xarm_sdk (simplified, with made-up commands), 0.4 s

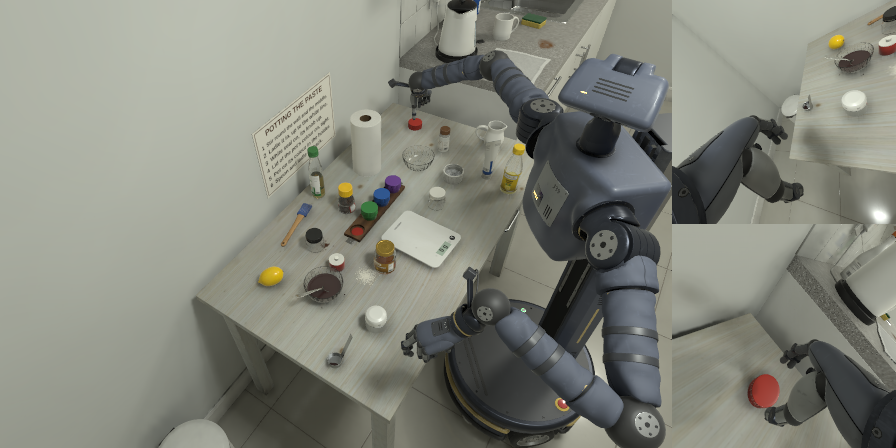R 263 -849 830, 0 0 -100, -34 -94 0, 70, tips 15 4 125, 24 89 126, 6 89 125, -10 40 66, -22 39 60. L 460 280 952, 0 0 -100, -100 9 0, 70, tips 15 -4 124, 24 -89 125, 6 -89 126, -10 -40 66, -21 -39 60. Base. Camera 644 791 1957, 0 -68 -73, -99 8 -7
right.set_servo_cartesian([263.4, -848.7, 829.7, -179.9, -0.2, -20.1])
right.set_gripper_position(620)
right.move_thumb(14.6, 4.3, 124.7)
right.move_index(24.1, 89.4, 125.8)
right.move_middle(6.5, 89.2, 125.4)
right.move_ring(-10.3, 39.7, 65.6)
right.move_little(-21.8, 39.4, 59.5)
left.set_servo_cartesian([460.4, 279.9, 952.2, -179.8, 0.0, -95.0])
left.set_gripper_position(620)
left.move_thumb(14.9, -4.4, 124.4)
left.move_index(23.9, -89.3, 125.2)
left.move_middle(6.4, -89.5, 125.6)
left.move_ring(-9.8, -40.4, 66.0)
left.move_little(-21.2, -38.8, 59.8)
base.move(0.0, 0.0, 0.0)

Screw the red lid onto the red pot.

right.set_servo_cartesian([263.2, -847.9, 823.2, -179.9, -0.2, -20.1])
right.set_gripper_position(621)
right.move_thumb(14.7, 4.6, 124.7)
right.move_index(24.0, 90.2, 125.7)
right.move_middle(6.5, 89.1, 125.4)
right.move_ring(-10.4, 39.9, 65.0)
right.move_little(-21.5, 39.4, 59.7)
left.set_servo_cartesian([460.5, 279.9, 952.1, -179.8, 0.0, -95.0])
left.set_gripper_position(622)
left.move_thumb(14.8, -4.4, 124.8)
left.move_index(24.2, -89.8, 125.6)
left.move_middle(6.5, -89.5, 125.9)
left.move_ring(-9.8, -40.4, 65.3)
left.move_little(-20.9, -38.7, 59.9)
